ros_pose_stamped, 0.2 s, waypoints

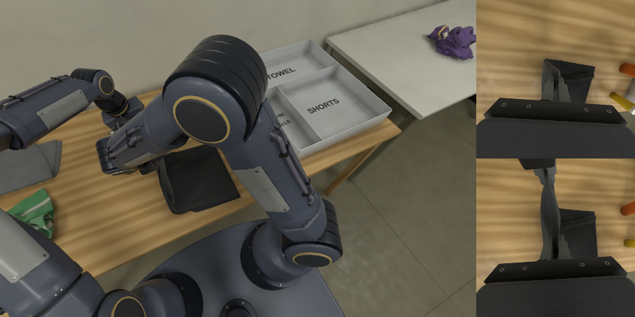R 453 63 205, 46 -15 -87, 1 -98 17, 10. L 581 71 205, 9 -17 -98, 0 -98 17, 7. Base. Head -25 59. Camera 35 -28 774, 46 -22 -86, -42 -91 0
right_pose: {position: {x: 0.4532, y: 0.0629, z: 0.2047}, orientation: {x: 0.968, y: 0.026, z: 0.236, w: 0.084}}
right_gripper: {position: 0.0096}
left_pose: {position: {x: 0.5815, y: 0.0711, z: 0.2052}, orientation: {x: 0.995, y: 0.006, z: 0.046, w: 0.086}}
left_gripper: {position: 0.0066}
base: {forward: 0.0000, left: 0.0000, turn_left: 0.000}
head: {pan: -0.439, tilt: 1.029}

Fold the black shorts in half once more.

right_pose: {position: {x: 0.4527, y: 0.0558, z: 0.2019}, orientation: {x: 0.968, y: 0.026, z: 0.236, w: 0.084}}
right_gripper: {position: 0.0056}
left_pose: {position: {x: 0.5810, y: 0.0641, z: 0.2023}, orientation: {x: 0.995, y: 0.006, z: 0.046, w: 0.088}}
left_gripper: {position: 0.0044}
base: {forward: -0.0002, left: 0.0000, turn_left: 0.000}
